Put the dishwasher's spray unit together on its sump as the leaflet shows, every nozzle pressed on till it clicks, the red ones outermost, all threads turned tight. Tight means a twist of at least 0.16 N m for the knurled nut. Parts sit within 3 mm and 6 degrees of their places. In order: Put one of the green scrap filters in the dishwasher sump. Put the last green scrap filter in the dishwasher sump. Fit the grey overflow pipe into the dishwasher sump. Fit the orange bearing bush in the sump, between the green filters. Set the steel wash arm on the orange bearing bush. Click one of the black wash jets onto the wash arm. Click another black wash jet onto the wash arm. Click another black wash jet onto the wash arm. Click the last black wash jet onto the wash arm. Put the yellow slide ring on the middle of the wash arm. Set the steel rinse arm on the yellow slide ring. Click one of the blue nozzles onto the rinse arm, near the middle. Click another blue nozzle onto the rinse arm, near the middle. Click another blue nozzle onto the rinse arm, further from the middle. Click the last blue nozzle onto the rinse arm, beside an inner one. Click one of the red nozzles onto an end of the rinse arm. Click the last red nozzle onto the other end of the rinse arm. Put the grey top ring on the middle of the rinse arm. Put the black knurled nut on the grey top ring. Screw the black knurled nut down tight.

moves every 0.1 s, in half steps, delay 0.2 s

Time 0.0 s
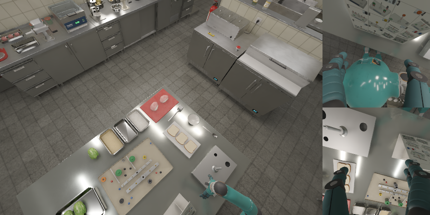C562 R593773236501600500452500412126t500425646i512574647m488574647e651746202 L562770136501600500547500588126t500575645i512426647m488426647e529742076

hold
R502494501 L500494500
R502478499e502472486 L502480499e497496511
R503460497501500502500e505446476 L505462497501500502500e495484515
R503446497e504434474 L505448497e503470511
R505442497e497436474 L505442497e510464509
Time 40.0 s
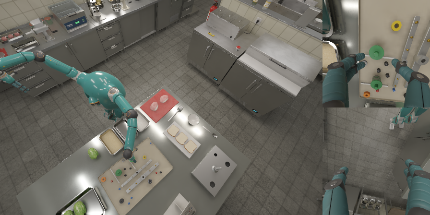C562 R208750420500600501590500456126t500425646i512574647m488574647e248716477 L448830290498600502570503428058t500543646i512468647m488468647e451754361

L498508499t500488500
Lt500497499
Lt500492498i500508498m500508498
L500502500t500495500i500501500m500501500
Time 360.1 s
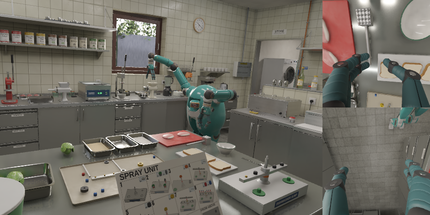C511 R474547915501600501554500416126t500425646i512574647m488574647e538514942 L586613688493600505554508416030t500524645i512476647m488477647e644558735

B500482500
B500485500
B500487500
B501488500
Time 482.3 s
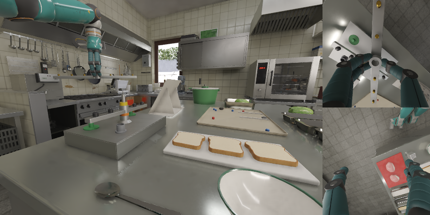C510 R628444195499600499431500572126t500425646i512574647m488574647e571412155 L430487408499600507480493598018t500519645i512483647m488483646e420452334

hold
L506496498500492500500
L514494500498484498500
L522496500498476498500
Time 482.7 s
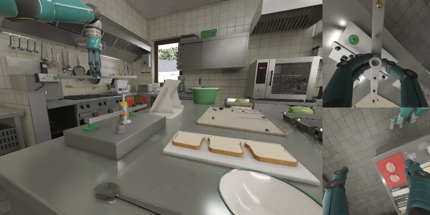C511 R628445195499600499431500572126t500425646i512574647m488574647e571412155 L430487408499600507480493598018t500519645i512483647m488483646e420452334

L526502498498468498500
L526506496498466498500
L524508498498466498500
L524510498496464498500
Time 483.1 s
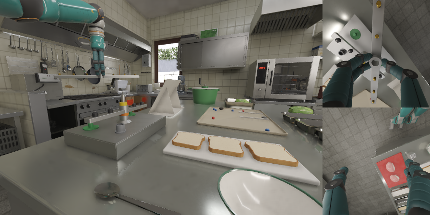C511 R628445195499600499431500572126t500425646i512574647m488574647e571412155 L434486408499600506463495593018t500519645i512483646m488483646e422452335

L526510498496464498500
L526510496498466498500
L524512496498466498500
L522512496498466498500
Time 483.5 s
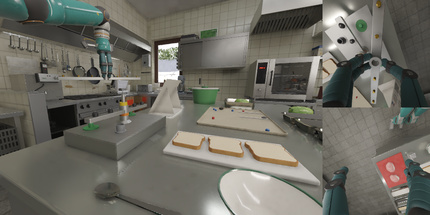C510 R632444196499600499430500571126t500425646i512574647m488574647e575412155 L439488405500600503439497579018t500519645i512483646m488483646e426453334

L522514498496466498500
L522516498496466500500
L520516496498468500500
L514514496498474500500
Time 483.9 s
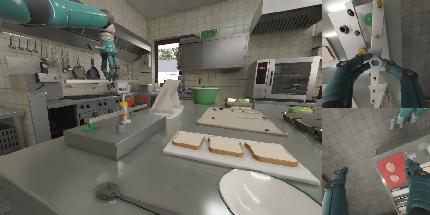C510 R632444196499600499430500571126t500425646i512574647m488574647e575411155 L444491404500600502421499561018t500519645i512483646m488483646e427454334

L508512498498482498500
L504510500498490498500
L502504500500496500500
hold
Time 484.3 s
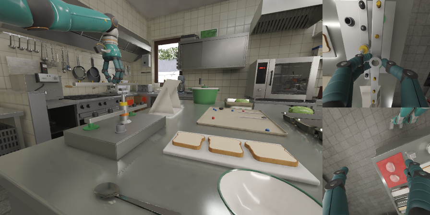C511 R628445195499600499431500572126t500425646i512574647m488574647e571412155 L447495406501600500411500546018t500519645i512483646m488483646e426456337

hold
L520500490
L542504481
L552508477
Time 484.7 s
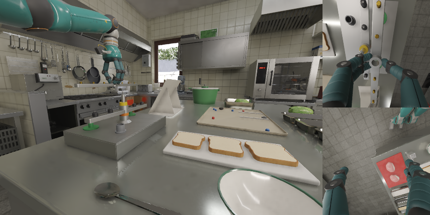C511 R628445195499600499431500572126t500425646i512574647m488574647e571412155 L448496406500600500410500544018t500519645i512483646m488483646e426456337

L548510479
L528516485500500498500
L510522496
L498522500
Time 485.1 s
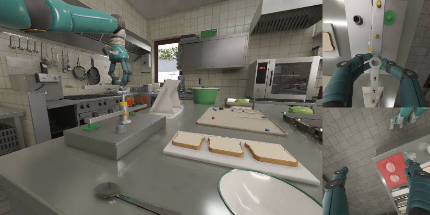C511 R628445195499600499431500572126t500425646i512574647m488574647e571412155 L457498402500600500410500544018t500519645i512483646m488483646e425457337

L500516500
L500510500
L500510500
L500510500
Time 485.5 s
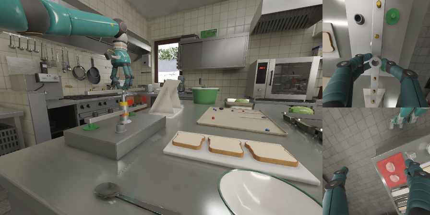C510 R632444196499600499430500571126t500425646i512574647m488574647e575412155 L459502399501600500410501543018t500519645i512483646m488483646e424459334

L500510500
L500510500
L500510500
L498506500
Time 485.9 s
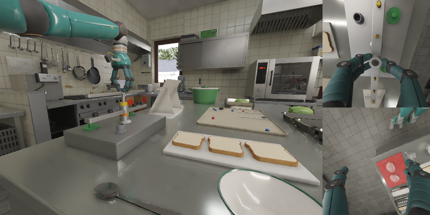C511 R628445195499600499431500572126t500425646i512574647m488574647e571412155 L459504401501600500410501544018t500519645i512483646m488483646e422459337

hold
hold
L500510500
L500522500
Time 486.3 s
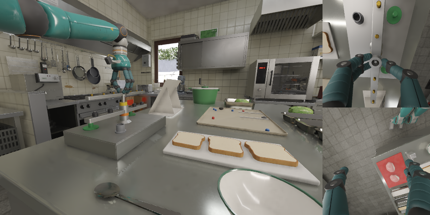C511 R628445195499600499431500572126t500425646i512574647m488574647e571412155 L459506401501600500410501544018t500519645i512483646m488483646e422460337

L500526500
L500524500
L500520500502500500500
L500514500
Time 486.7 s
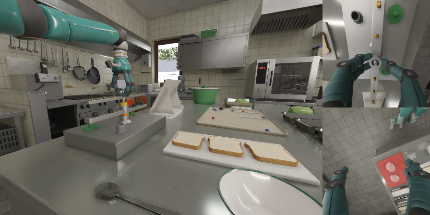C510 R628445195499600499431500572126t500425646i512574647m488574647e571412155 L459510401501600500410501544018t500519645i512483646m488483646e421461337

L500506500
hold
hold
hold
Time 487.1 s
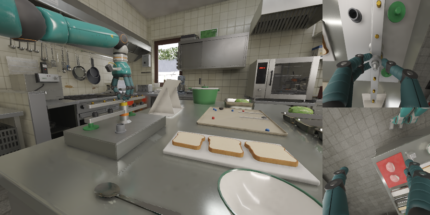C510 R628445195499600499431500572126t500425646i512574647m488574647e571412155 L459513401501600501410501544018t500519645i512483646m488483646e420462337

L500500500t500493498i500506498m500505499
Lt500499500i500501500m500501500
Lt500502500i500498500m500499500
Lt500503500i500497500m500497500
Lt500503500i500496500m500496500
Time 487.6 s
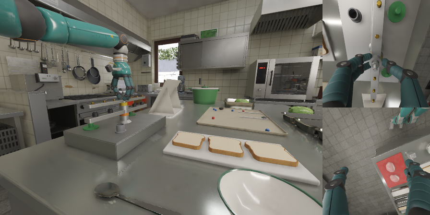C510 R628445195499600499431500572126t500425646i512574647m488574647e571412155 L459513401501600501410501544020t500520645i512483647m488483647e420462337

Lt500508500i500491500m500491500
Li500491500m500491500
hold
hold
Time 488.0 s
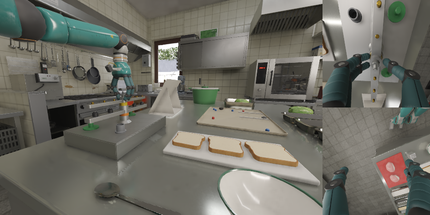C510 R628445195499600499431500572126t500425646i512574647m488574647e571412155 L459513401501600501410501544032t500526645i512476647m488477647e420462337

hold
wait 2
L498490500
L498478500
L500462500
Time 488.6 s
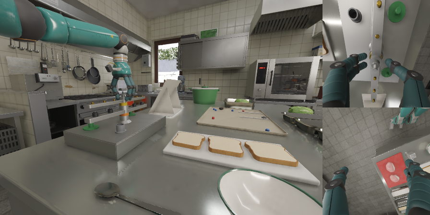C510 R628445195499600499431500572126t500425646i512574647m488574647e571412155 L459513401501600501410501544041t500529645i512471647m488471647e420462337

L500446500
L500426498
L500418498
L500446500
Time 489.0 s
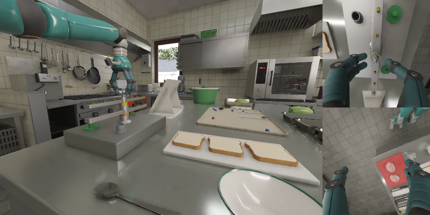C510 R632444196499600499430500571126t500425646i512574647m488574647e575411155 L459505399501600501410501543041t500529645i512471647m488471647e423460334

L500482500
hold
L500500500
hold
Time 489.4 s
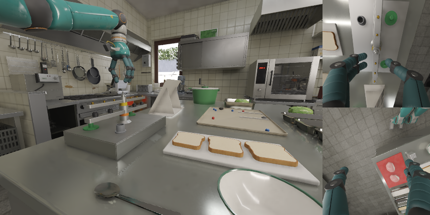C510 R628445195499600499431500572126t500425646i512574647m488574647e571412155 L459494401501600501410501544041t500529645i512471647m488471647e425456337

B500499500
B501497500
B502495500
B502493501
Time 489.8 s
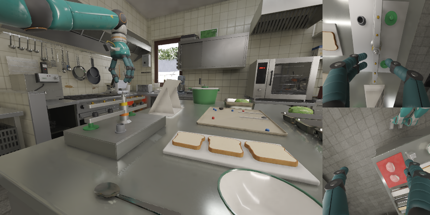C511 R628444195499600499431500572126t500425646i512574647m488574647e571412155 L459494401501600501410501544041t500529645i512471647m488471647e425456337

B502491501
B503489501
B504487501
B505485502
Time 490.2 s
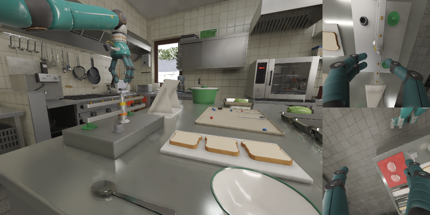C510 R631444194499600499429500570126t500425646i512574647m488574647e574411152 L456494395501600501409501542041t500529645i512471647m488471647e423456331

B505483502
B505482502
B506480501
B507478502
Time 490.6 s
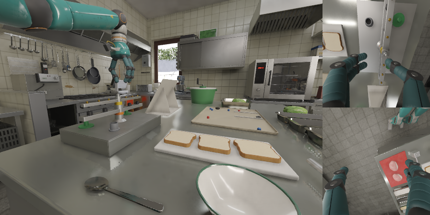C510 R630445195499600499429500571126t500425646i512574647m488574647e573412155 L456495397501600501409501542041t500529645i512471647m488471647e423457333

B507476502
B507475502
B508473502
B509472503
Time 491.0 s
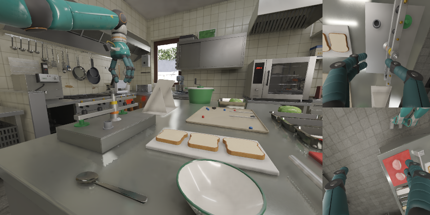C510 R629447195499600499429500571126t500425646i512574647m488574647e573414154 L456497398501600501409501542041t500529645i512471647m488471647e423459333

B509470503
B509469503
B509467503
B510466503
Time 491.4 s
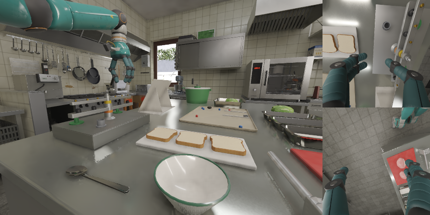C511 R632447196499600499428500569126t500425646i512574647m488574647e575414154 L454496394501600501408501540041t500529645i512471647m488471647e422458329

B510465503
B511464503
B511463504
B511463504
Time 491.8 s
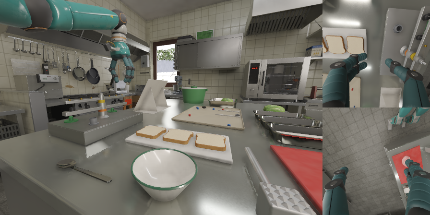C510 R631447195499600499429500570126t500425646i512574647m488574647e573414154 L456496396501600501409501542041t500529645i512471647m488471647e422459333

B511462504
B512461503
B512460503
B512460504
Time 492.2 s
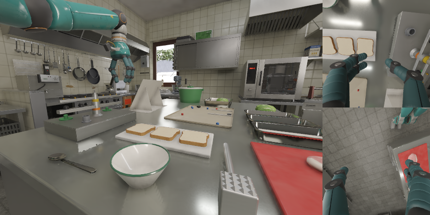C510 R629444193499600499429500571126t500425646i512574647m488574647e573412152 L455494395501600501409501542041t500529645i512471647m488471647e423456330

B512460504
B512459504
B512459504
B512459504
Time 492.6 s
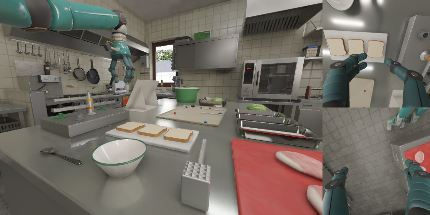C510 R636447195499600499429500570126t500425646i512574647m488574647e578414154 L462497396501600501409501542041t500529645i512471647m488471647e428459332

B512459503
B512459503
B512460504
B512460504
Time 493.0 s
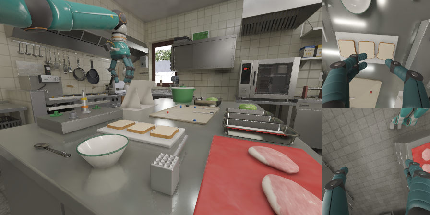C510 R632444195499600499430500571126t500425646i512574647m488574647e573411155 L459493397501600501409501542041t500529645i512471647m488471647e424456334

B512460504
B512461504
B511462504
B511462503
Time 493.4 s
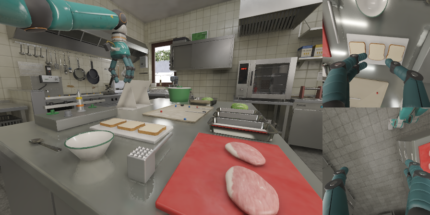C510 R631447193499600499430500571126t500425646i512574647m488574647e572414153 L458496396501600501410501543041t500529645i512471647m488471647e424458333

B511463503
B511464503
B510465503
B510466503
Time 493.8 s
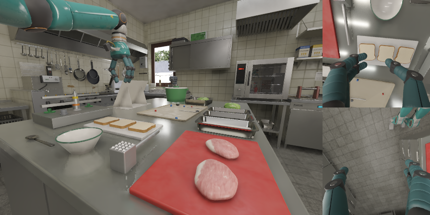C510 R631449195499600499429500571126t500425646i512574647m488574647e573416155 L457498397501600501409501542041t500529645i512471647m488471647e423460333

B510468503
B509469503
B509470503
B508471503
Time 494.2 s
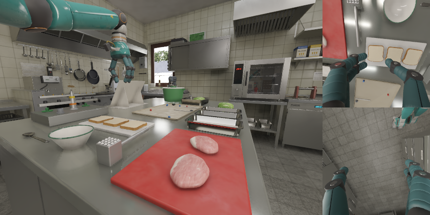C510 R631444194499600499429500570126t500425646i512574647m488574647e573411154 L456494396501600501409501542041t500529645i512471647m488471647e423456332

B508473503
B508475502
B507476502
B506477502
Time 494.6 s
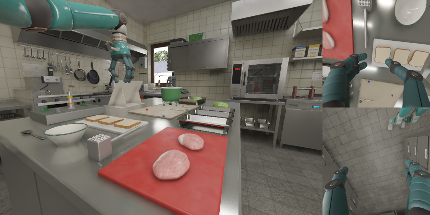C510 R630447196499600499429500571126t500425646i512574647m488574647e572414156 L456497398501600501409501542041t500529645i512471647m488471647e422459335

B506479502
B506482502
B505483502
B504485501
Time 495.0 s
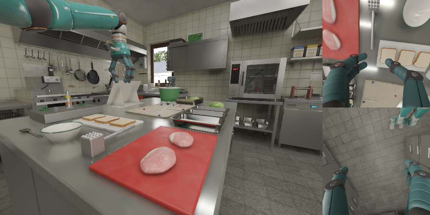C511 R630445194499600499430500571126t500425646i512574647m488574647e573412154 L457495397501600501410501543041t500529645i512471647m488471647e424457333

B504487501
B503489501
B503491501
B502493501
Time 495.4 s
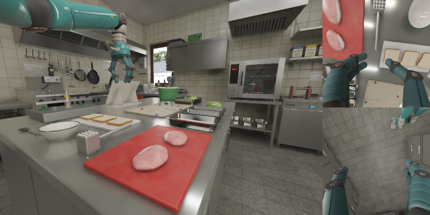C510 R632447194499600499429500571126t500425646i512574647m488574647e575414153 L458496396501600501409501542041t500529645i512471647m488471647e425459332

B502495500
B501497500
B501498500
B505496502
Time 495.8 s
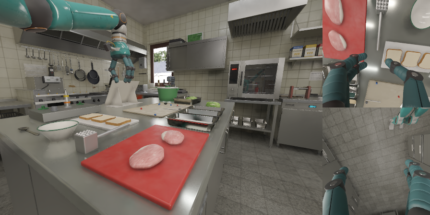C509 R630448197499600499429500571126t500425646i512574647m488574647e574415156 L456497399501600501409501542041t500529645i512471647m488471647e423459334

B514491505
B524485508
B534479511
B541474513
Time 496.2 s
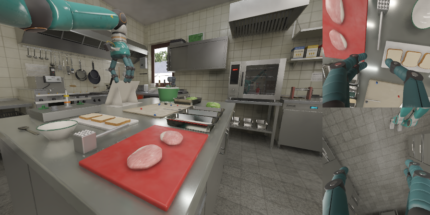C509 R630447197500600499429500571126t500425646i512574647m488574647e575415156 L456497399502600501409501542041t500529645i512471647m488471647e425459334

B547470515
B552468516
B554466517
B555465518
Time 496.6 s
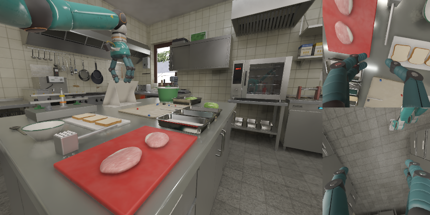C510 R636444196499600499429500570126t500425646i512574647m488574647e576411154 L461494398501600501409501542041t500529645i512471647m488471647e427456333

B555466518
B552468517
B548470515
B542474513
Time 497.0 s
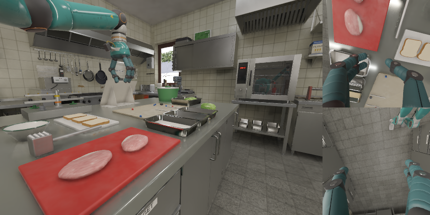C511 R634446198499600499428500570126t500425646i512574647m488574647e574413155 L458495398501600501409501541041t500529645i512471647m488471647e423457333

B534479511
B525484509
B516489506
B508495503
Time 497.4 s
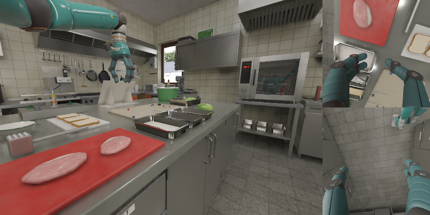C510 R633447197499600499429500571126t500425646i512574647m488574647e574413155 L458496398501600501409501542041t500529645i512471647m488471647e424458333

B506500502
B512502505
B523502509
B534502514
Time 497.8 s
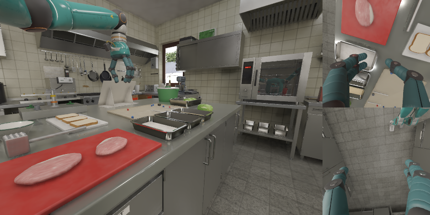C510 R628444198499600500430500572126t500425646i512574647m488574647e571411157 L456493402501600501410501543041t500529645i512471647m488471647e423455338

B544503518
B552504521
B558505523
B562506525
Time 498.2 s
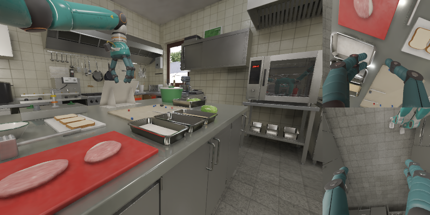C510 R629444198499600499429500570126t500425646i512574647m488574647e573411157 L453493398501600501409501541041t500529645i512471647m488471647e421455334

B565506527
B567506528
B568506528
B567506527
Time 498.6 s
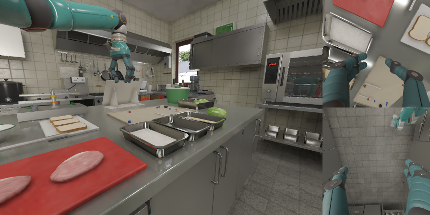C510 R632446199499600499429500570126t500425646i512574647m488574647e574413153 L456495399501600501409501541041t500529645i512471647m488471647e424457332

B564506526
B560506524
B554505522
B547504519
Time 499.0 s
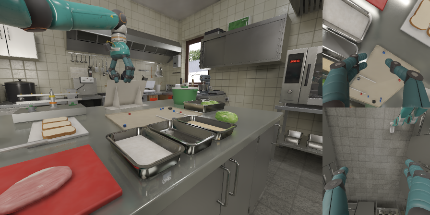C510 R630447197499600499430500571126t500425646i512574647m488574647e570414153 L457496400501600501410501543041t500529645i512471647m488471647e423459334

B539504516
B530503513
B519501508
B509500504
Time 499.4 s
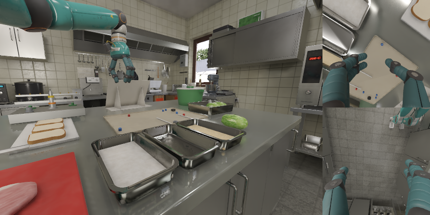C510 R632442193499600499430500571126t500425646i512574647m488574647e573409150 L459491396501600501410501543041t500529645i512471647m488471647e425453331

L496496494500500500500
hold
hold
hold
